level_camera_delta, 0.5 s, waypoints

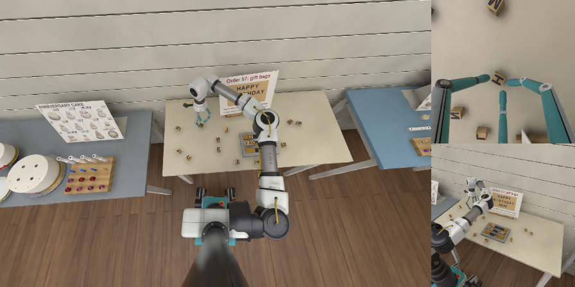R -93 873 493, -3 100 -6, 40 7 91, 32, tips 0 -37 200, 13 7 200, -13 7 200. Base. Camera 921, 0 93 36, 100 0 0

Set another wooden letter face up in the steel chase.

R500524500500500500501t500500500i500500500m500500501 B500500500
